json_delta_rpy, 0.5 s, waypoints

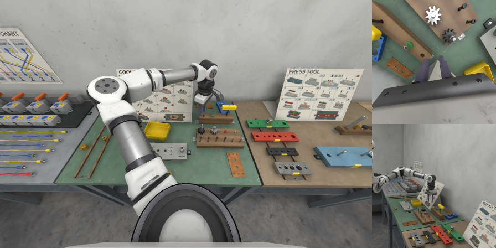R 740 -86 120, -1 0 -100, -85 53 1, 26. Base. Head 0 49. Camera 248 0 576, 66 0 -75, 0 -100 0

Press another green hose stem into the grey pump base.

{"arm": {"position": {"x": 35.2, "y": -68.5, "z": -15.5}, "rotation": {"roll": -0.4, "pitch": -0.4, "yaw": 1.1}}, "base": {"forward": -0.2, "left": -0.1, "turn_left": 0.0}}
